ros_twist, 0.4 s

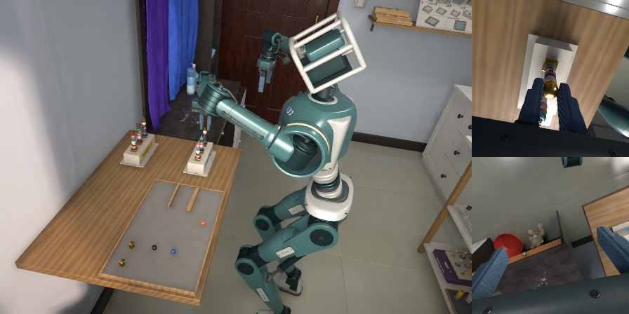R 302 -291 300, 0 0 -100, 0 100 0, 110. L 480 -52 151, -1 1 -100, -98 -19 1, 19. Base. Camera -13 1121 883, 23 -79 -57, -94 -34 10

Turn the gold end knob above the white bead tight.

right_twist: {linear: {x: 0.000, y: 0.000, z: 0.000}, angular: {x: 0.00, y: 0.00, z: 0.00}}
right_gripper: {position: 0.110}
left_twist: {linear: {x: 0.000, y: 0.000, z: 0.000}, angular: {x: 0.00, y: 0.00, z: -0.24}}
left_gripper: {position: 0.012}
cmd_vel: {linear: {x: 0.000, y: 0.000}, angular: {z: 0.000}}
